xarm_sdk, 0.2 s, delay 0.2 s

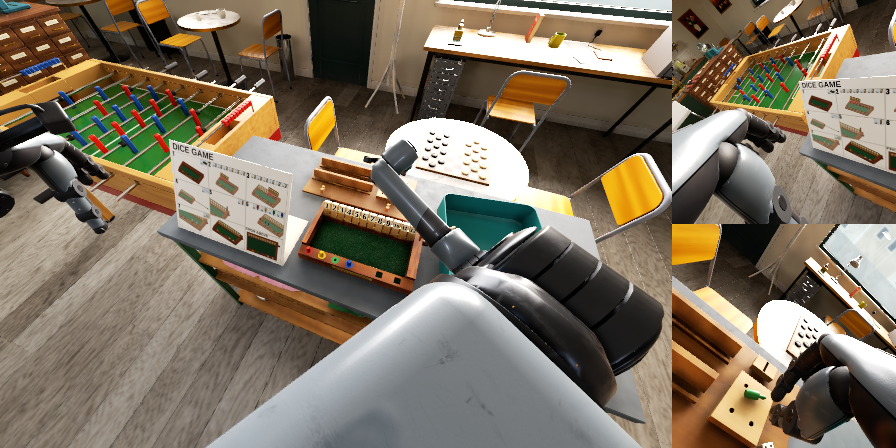R 516 -557 117, 1 -7 -100, 56 -82 7, 0, tips 17 37 123, 24 55 124, 6 43 72, -13 40 64. L 516 123 437, 0 0 -100, -100 0 0, 96, tips 17 13 122, 29 -106 123, 6 -107 125, -18 -107 121. Base. Head -34 54. Camera 111 -41 707, 49 -33 -81, -56 -83 0
right.set_servo_cartesian([515.8, -556.7, 116.9, 176.2, 1.9, 34.3])
right.set_gripper_position(0)
right.move_thumb(17.1, 36.5, 122.6)
right.move_index(24.2, 55.0, 123.9)
right.move_middle(5.6, 43.3, 72.3)
right.move_ring(-13.2, 40.3, 64.4)
left.set_servo_cartesian([516.2, 123.1, 437.1, 180.0, 0.0, -90.0])
left.set_gripper_position(850)
left.move_thumb(16.9, 12.7, 122.0)
left.move_index(29.1, -106.0, 123.5)
left.move_middle(5.6, -106.9, 124.6)
left.move_ring(-18.0, -107.0, 121.0)
base.move(0.0, 0.0, 0.0)
head.move(-34.0, 54.0)

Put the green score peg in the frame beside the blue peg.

right.set_servo_cartesian([530.8, -570.0, 117.9, 174.5, 14.3, 39.5])
right.set_gripper_position(104)
right.move_thumb(17.1, 26.1, 123.5)
right.move_index(25.0, 65.1, 125.0)
right.move_middle(5.6, 43.3, 74.7)
right.move_ring(-13.2, 40.4, 66.7)
left.set_servo_cartesian([516.2, 123.1, 437.0, 180.0, 0.0, -90.0])
